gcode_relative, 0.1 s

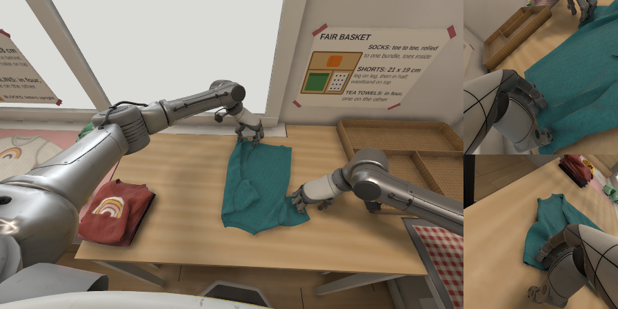R 440 -205 861, 2 -14 -99, -13 98 -14, 42, tips 14 22 134, 25 80 135, 7 80 135, -11 81 131. L 695 29 872, 0 3 -100, 4 100 3, 35, tips 14 -25 134, 26 -77 136, 6 -75 135, -11 -74 131. Base. Head 9 52. Camera 131 10 1494, 61 9 -79, 15 -99 0

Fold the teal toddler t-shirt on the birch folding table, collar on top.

T1 G91 G1 X0.1 Y0.0 Z1.0 A0.0 B0.0 C0.0 S42.0
T2 G91 G1 X0.2 Y-1.7 Z0.7 A-0.5 B0.0 C-0.3 S37.8
